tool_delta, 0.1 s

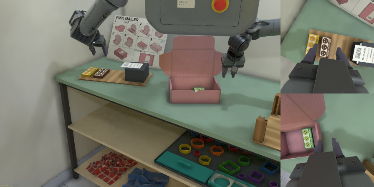R 413 550 1320, 1 88 47, 100 0 -3, 34. L -242 540 1643, 13 88 45, 96 0 -27, 64. Base. Camera 686, -1 44 90, 100 2 0

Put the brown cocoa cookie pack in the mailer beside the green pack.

R500500500 L500500500 B500500500
